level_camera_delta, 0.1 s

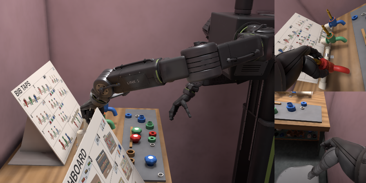R 232 594 1327, 8 84 -53, -88 31 36, 81, tips 13 -10 103, 18 89 104, 3 90 105, -11 90 102, -24 88 86. L -137 448 919, 1 100 -3, 65 -3 -76, 36, tips 15 -15 105, 21 -64 105, 5 -63 105, -9 -35 47, -18 -35 43. Camera 570, 1 33 94, 100 -3 0

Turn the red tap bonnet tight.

R500500500 L502499502502451501499t499501500i499501500m500501500r500500500l500501503
